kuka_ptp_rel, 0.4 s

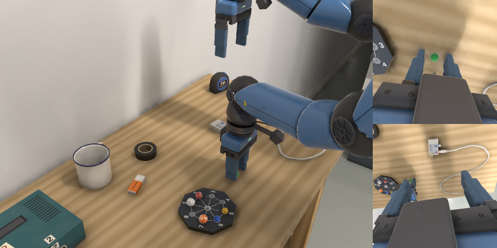R joints -6 35 80 0 -115 6, 619 -157 1094, 0 0 -100, 0 -100 0, 94. L joints -28 20 58 0 -78 28, 489 -1 842, 0 0 -100, 0 -100 0, 38. Torso joints 830. Camera 172 638 1447, 50 -67 -55, -80 -60 1

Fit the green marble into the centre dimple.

L: PTP_REL {A1 0.03, A2 0.46, A3 -1.60, A4 0.01, A5 1.13, A6 -0.03}
